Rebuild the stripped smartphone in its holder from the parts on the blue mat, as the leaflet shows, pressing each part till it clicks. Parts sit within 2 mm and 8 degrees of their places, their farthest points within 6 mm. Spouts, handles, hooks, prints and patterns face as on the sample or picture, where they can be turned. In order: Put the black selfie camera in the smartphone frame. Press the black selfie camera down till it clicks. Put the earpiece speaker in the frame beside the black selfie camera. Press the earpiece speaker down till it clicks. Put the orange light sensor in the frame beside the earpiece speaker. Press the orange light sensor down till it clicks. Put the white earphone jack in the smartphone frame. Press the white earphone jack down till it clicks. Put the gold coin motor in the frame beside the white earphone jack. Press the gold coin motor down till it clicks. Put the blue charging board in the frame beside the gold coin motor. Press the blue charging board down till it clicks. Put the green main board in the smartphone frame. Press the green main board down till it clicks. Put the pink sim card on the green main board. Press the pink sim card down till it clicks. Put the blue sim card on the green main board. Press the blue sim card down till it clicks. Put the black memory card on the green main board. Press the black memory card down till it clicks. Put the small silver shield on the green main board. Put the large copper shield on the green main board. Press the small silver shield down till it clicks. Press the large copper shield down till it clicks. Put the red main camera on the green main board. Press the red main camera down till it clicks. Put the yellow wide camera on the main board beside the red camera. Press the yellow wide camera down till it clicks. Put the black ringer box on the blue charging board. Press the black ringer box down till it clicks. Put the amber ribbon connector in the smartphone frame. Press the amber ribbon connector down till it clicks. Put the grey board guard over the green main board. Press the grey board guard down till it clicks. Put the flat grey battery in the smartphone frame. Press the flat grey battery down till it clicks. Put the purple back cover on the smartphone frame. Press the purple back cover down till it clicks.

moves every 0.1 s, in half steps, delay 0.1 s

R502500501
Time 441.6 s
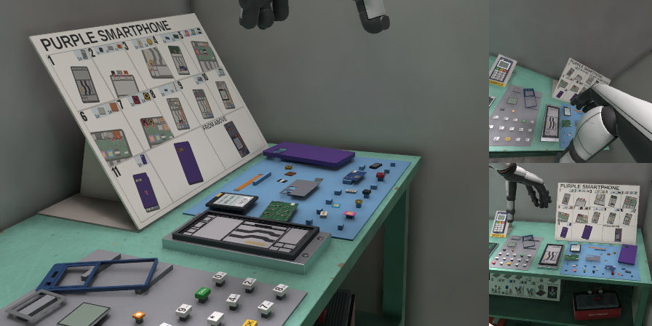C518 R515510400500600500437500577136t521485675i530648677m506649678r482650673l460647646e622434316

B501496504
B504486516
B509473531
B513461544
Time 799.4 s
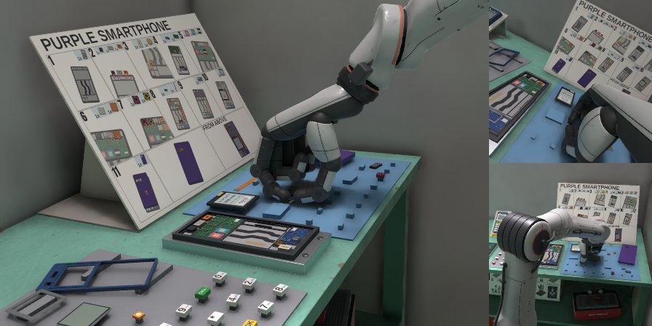C518 R514585462489598485412498547000t525553654i526580657m509562600r486558589l469556581e612484387

Rt500501500i500499500
Rt500499500i500501500m500500499
Rt500498500
Rt500497500i500502500
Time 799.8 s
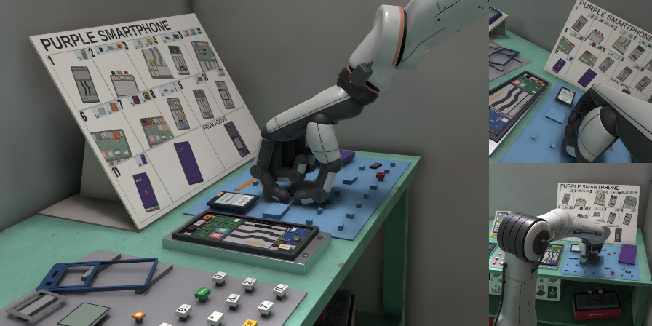C518 R514585462489598485412498547000t524553655i526580657m509562600r486558589l469556581e612484387

Rt500496500i499505500m500500501r500500501
Rt500495500i499506500m500500503r500500503l500500502
hold
Rm499500503r500500503l500500502
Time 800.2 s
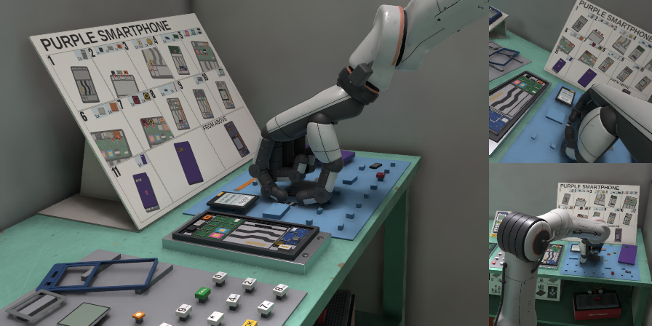C518 R514585462489598485412498547004t524548655i525585657m509562600r486558590l469556581e612484387

Rm499500503l501500502
Rr500499502
Rm500500502l501499501
Rr500500501
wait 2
R500494500
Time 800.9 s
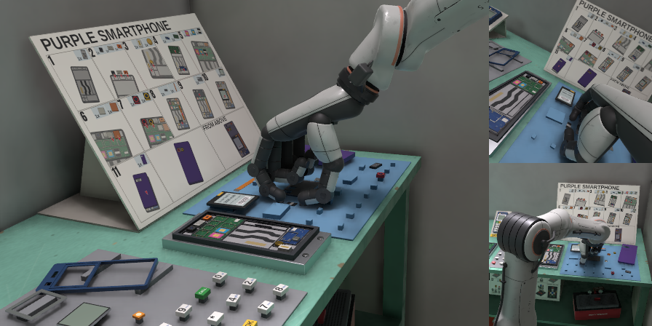C518 R514585462489598485412498547007t524546655i525587657m509561605r486557594l470555584e612484387

R500488500
R501480499501504499500t500501500i500499500
R501478499503510497500
R501480499504518496500
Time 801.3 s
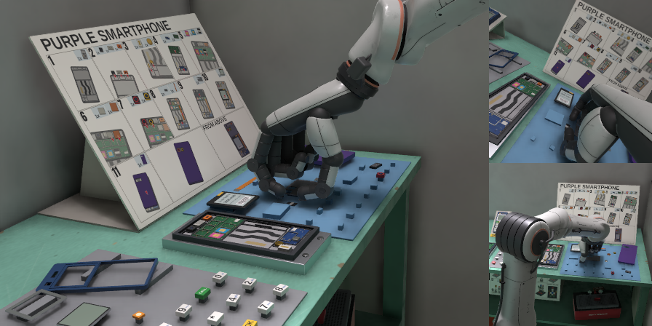C518 R514582462490598486414498550006t524547654i525587657m509561605r486557594l470555584e613483385

R501484499506522497500
R504486499507522496500
R506486500507522496500
R504488502507520496500
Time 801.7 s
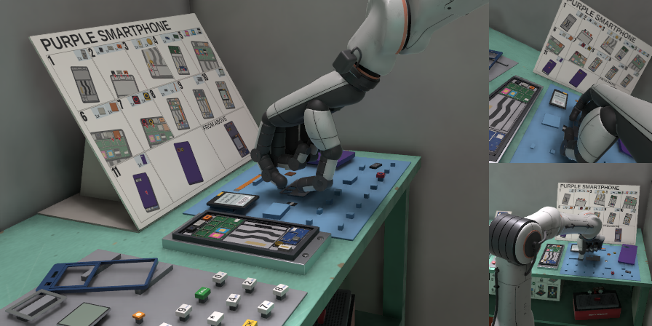C518 R514579462490599492423498564006t524547654i525587657m509561605r486557594l470555584e616482380

R504492502506514497500
R503496503504506499500
hold
R500498500500500500500
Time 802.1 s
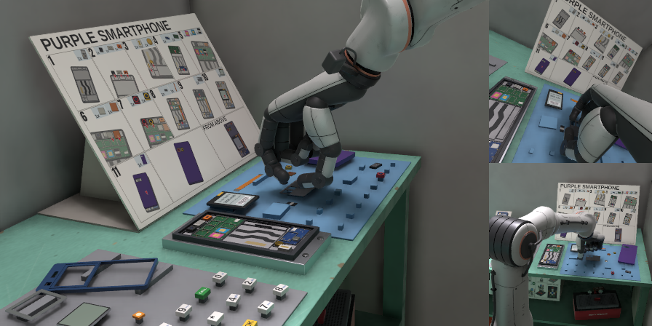C518 R515578463491599495428497569006t524547654i525587657m509561605r486557594l470555584e617482378

hold
R501498499
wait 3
R499508496
R496516493
R496524493
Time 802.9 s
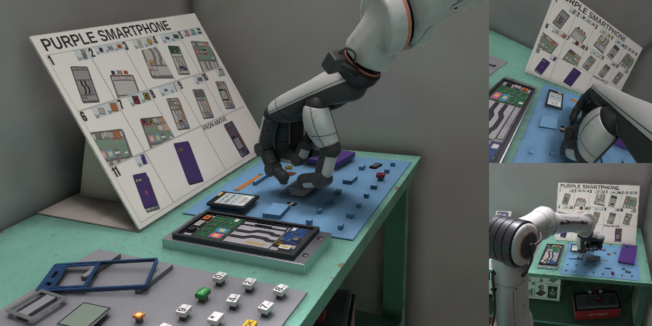C518 R515579463491599495428497569006t524547654i525587657m509561605r486557594l470555584e617482378

R497528494
R500526497
R501518499500502500500
R501508499
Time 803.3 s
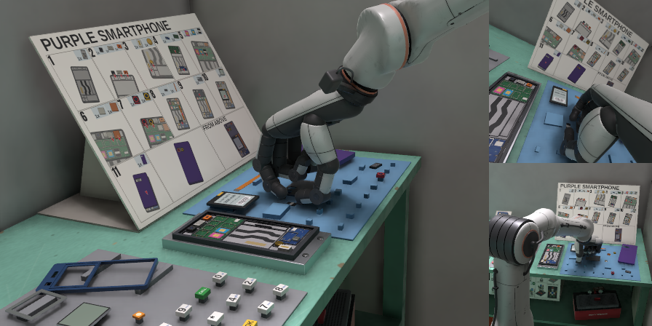C518 R514585462491599495428497569006t524547654i525587657m509561605r486557594l470555584e615482380

hold
hold
Rt500504500i500495500
hold
Ri500495500
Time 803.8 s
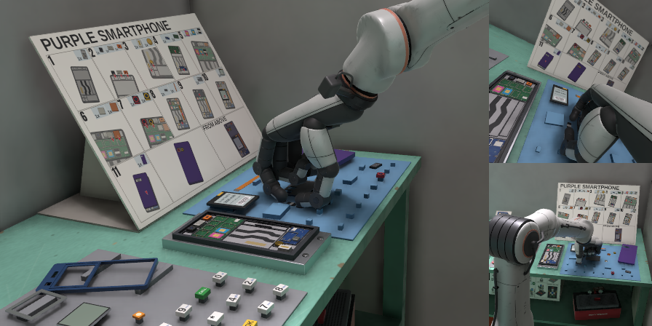C518 R514585462491599495428497570005t524547654i525586657m509561605r486557594l470555584e615482380

Rt501503500i501495500
Rt500503500i500495500
Rt500499500i500499500
Rt500500499i500499498m500500498r500500497l500501498
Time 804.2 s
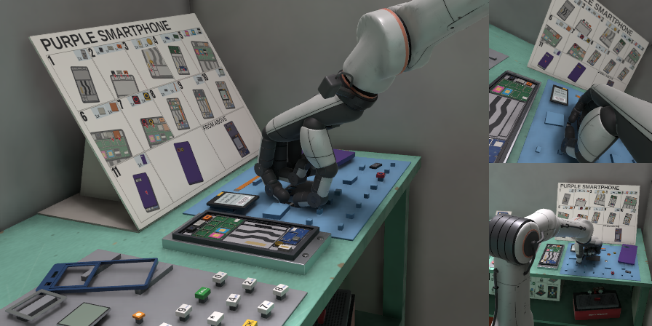C518 R514585462491599495428497570000t524551655i526581658m509561605r486557594l470555584e615482380

Rt501502499i501497498m500500496r500500496l501501497
Rm500500496r500500496l501501496
Rm500500496r500501497
hold
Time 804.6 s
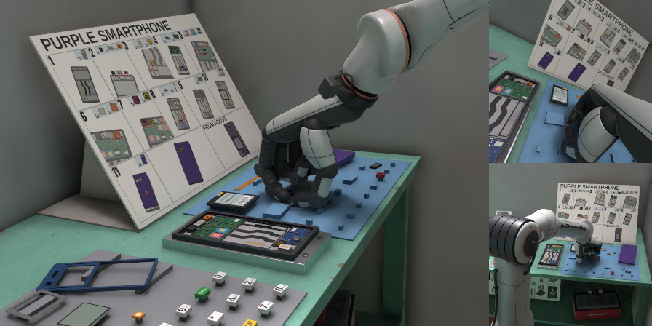C518 R514585462491599495428497570000t524551654i526581657m509561601r486557590l470556581e615482380

hold
R501498499i500497499r500501499l500500499
R501494499t500501500r500500499
R501488501
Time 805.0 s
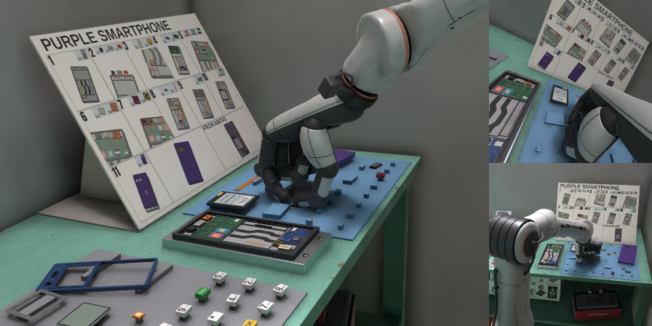C518 R514585462491599495428497570000t525550655i526581657m509561599r486558588l470557580e615482380

R500480500m500500501r500500501l501500501
R494462494500498500500
R485448484500496500500i500498500
R468450464500492500500m500501501
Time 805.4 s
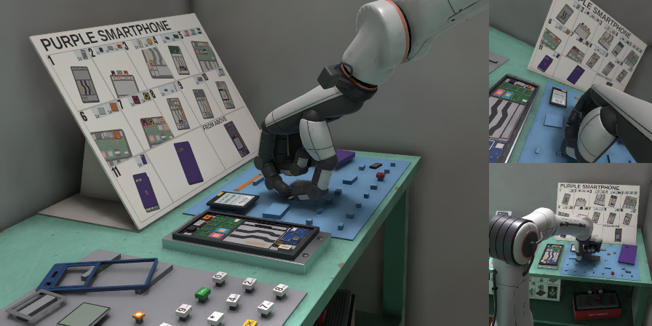C518 R513579461491599495428497569000t524550655i526581657m509561600r486558589l470557580e617482378

R453462442500488500500r500500501l500499501
R444478429500488500500m500500501
R439492428500488500500m500500501
R445502434499488501500
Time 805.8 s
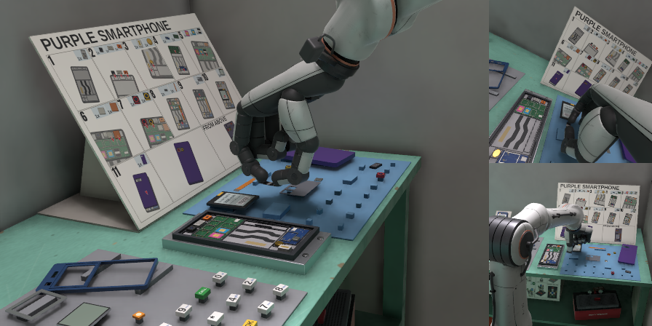C518 R502573448492600495422497563000t524550655i526581657m509562601r486558590l470556581e616482376

R452508438499488501500
R461512451499492501500
R472518465499494501500
R485516481
